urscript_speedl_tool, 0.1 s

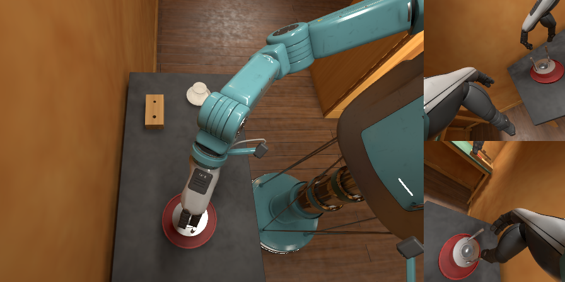R 28 523 85, -2 100 -3, -39 -3 -92, 48, tips 15 15 124, 24 78 125, 7 78 125. L 210 443 -96, 0 100 0, 96 0 28, 96, tips 15 12 123, 21 -106 124, 4 -106 125. Base. Camera 742, 11 91 41, 99 -12 0

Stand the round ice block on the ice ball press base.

speedl(in_tool([-0.104, -0.203, 0.027, -0.02, -0.04, 0.70]), a=5) # right
rq_move(127) # right
set_thumb([0.000, 0.000, 0.000]) # right
set_index([0.000, 0.000, 0.000]) # right
set_middle([0.000, 0.000, 0.000]) # right
speedl(in_tool([0.000, 0.000, 0.000, 0.00, 0.00, 0.00]), a=5) # left
rq_move(0) # left
set_thumb([0.000, 0.000, 0.000]) # left
set_index([0.000, 0.000, 0.000]) # left
set_middle([0.000, 0.000, 0.000]) # left
set_base([0.000, 0.000, 0.00])
